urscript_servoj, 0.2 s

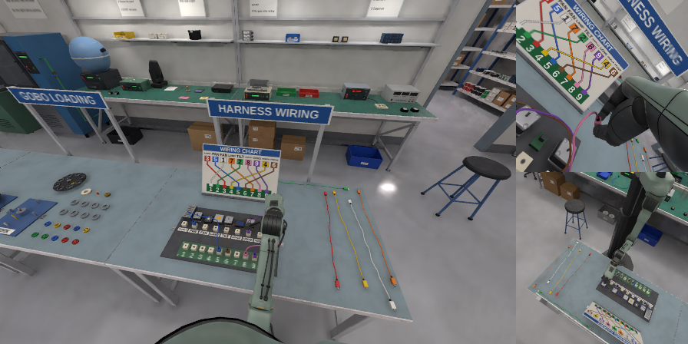R joints 44 5 114 0 -62 -11, 511 -397 948, 18 -33 -93, 77 -54 34, 2, tips 18 42 148, 21 71 150, 8 54 76, -14 52 67. Torso joints 673. Base. Head -33 41. Camera 101 -46 1662, 63 -41 -66, -54 -84 0
servoj([0.7630, 0.0951, 1.9938, -0.0053, -1.0843, -0.1844])
rq_move(251)
set_thumb([0.018, 0.042, 0.148])
set_index([0.021, 0.071, 0.150])
set_middle([0.008, 0.054, 0.076])
set_ring([-0.014, 0.052, 0.067])
set_torso([0.673])
set_base([0.000, 0.000, 0.0000])
set_head([-0.5705, 0.7185])

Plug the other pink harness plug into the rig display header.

servoj([0.6681, 0.0666, 2.0614, -0.1426, -1.2051, 0.1458])
rq_move(255)
set_thumb([0.020, 0.056, 0.144])
set_index([0.023, 0.057, 0.145])
set_base([0.000, 0.000, 0.0002])
set_head([-0.5719, 0.7187])
